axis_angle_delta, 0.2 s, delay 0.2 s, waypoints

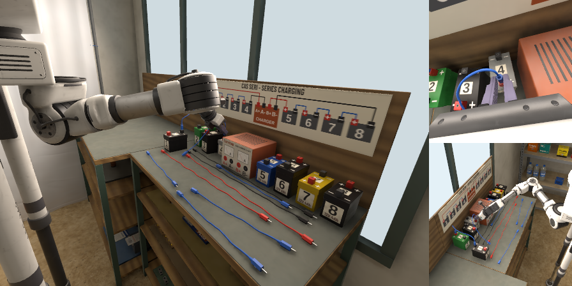R 860 76 137, 71 2 -70, 2 -100 -1, 13. Base. Camera 236 -636 410, 59 74 -33, 79 -61 4

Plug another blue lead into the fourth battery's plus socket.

position: 0.2 0.0 -1.4; rotation: -0.89 0.44 0.15 0.5; gripper: 0.0
base: -0.1 0.0 0.0
